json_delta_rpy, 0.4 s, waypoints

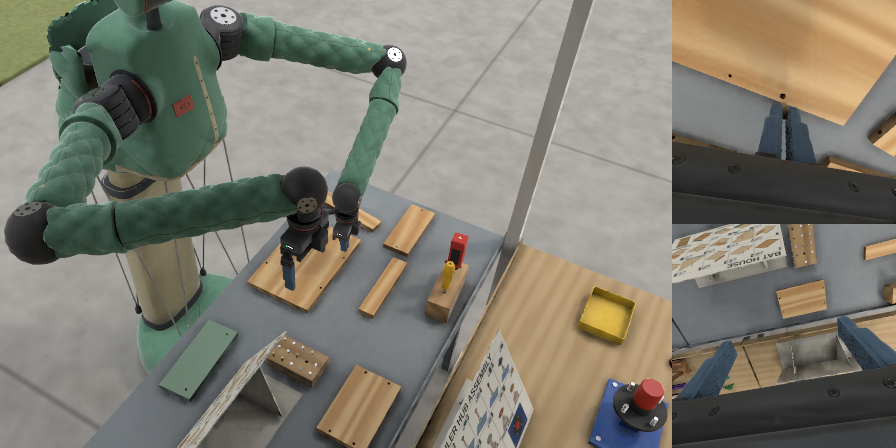R 774 -406 580, 0 0 -100, 0 100 0, 110. L 602 101 74, 0 0 -100, -16 99 0, 6. Base. Camera 1258 -1174 1612, -34 62 -71, 87 49 2

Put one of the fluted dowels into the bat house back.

{"right": {"position": {"x": 0.7, "y": -0.2, "z": -0.6}, "rotation": {"roll": 0.0, "pitch": 0.1, "yaw": 0.0}}, "left": {"position": {"x": -0.6, "y": -0.9, "z": -9.4}, "rotation": {"roll": 0.2, "pitch": -0.4, "yaw": 0.5}, "grip": 0.00}}
